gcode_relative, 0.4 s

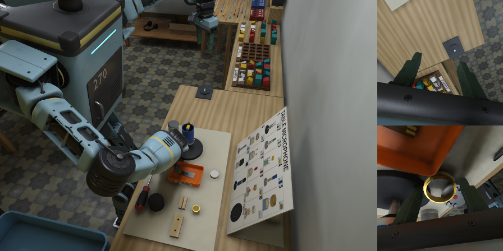R 334 -58 37, -26 38 -89, -81 -59 -2, 62. L 396 308 370, 2 0 -100, -78 62 -1, 60. Base. Camera 582 -687 889, -18 68 -71, 97 24 -2

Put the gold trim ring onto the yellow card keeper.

T1 G91 G1 X-0.1 Y0.1 Z0.3 A0.0 B-0.3 C0.0 S40.6
